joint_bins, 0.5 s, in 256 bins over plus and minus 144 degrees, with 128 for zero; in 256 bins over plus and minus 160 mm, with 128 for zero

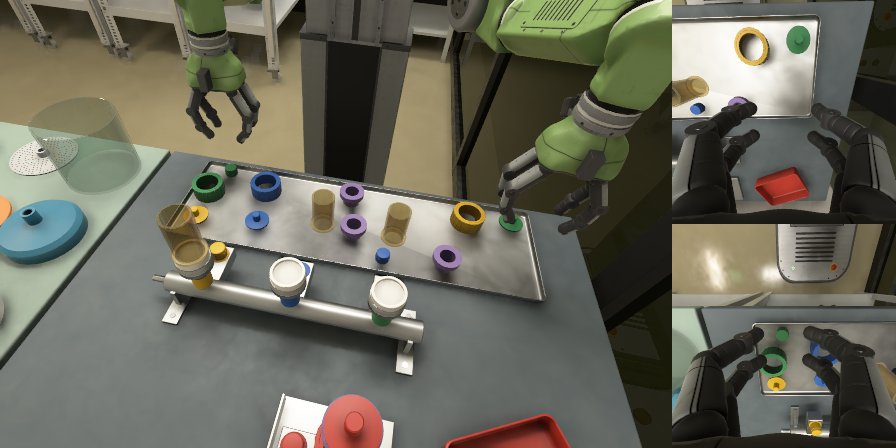R joints -3 -55 62 100 129 136 41, 302 -187 103, 0 0 -100, -1 100 0, 43, tips 19 -30 147, 18 30 147, -18 30 147, -18 -30 147. L joints 22 -23 74 58 125 142 10, 443 344 145, 0 0 -100, 6 100 0, 60, tips 19 38 147, 18 -38 147, -18 -38 147, -18 38 147. Torso joints 832. Base. Camera 846 106 518, -64 -9 -76, -18 98 4

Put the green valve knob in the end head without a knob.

128 130 125 128 130 125 130 71 128 132 128 128 124 128 128 123 128 128 132 128 128 128 128 128 128 128 128 121 128 128 128 128 128 128 128 128 128 128 128 128 128 128 128 128
